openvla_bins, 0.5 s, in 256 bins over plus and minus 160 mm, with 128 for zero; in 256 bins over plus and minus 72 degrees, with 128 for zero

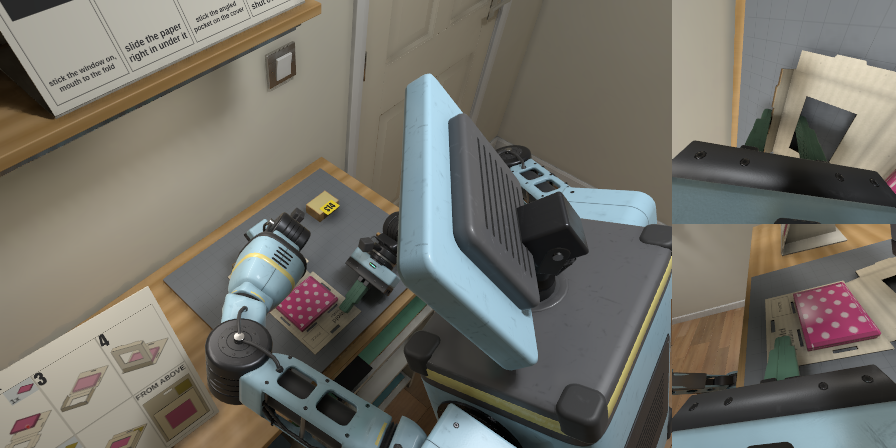R 22 181 1109, -61 79 -3, -72 -54 43, 0. L -184 74 1179, -42 25 87, 59 80 6, 35. Base. Camera 990, 3 -65 -76

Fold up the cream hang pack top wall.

128 128 128 128 128 128 0 134 134 127 147 113 142 32 128 128 128
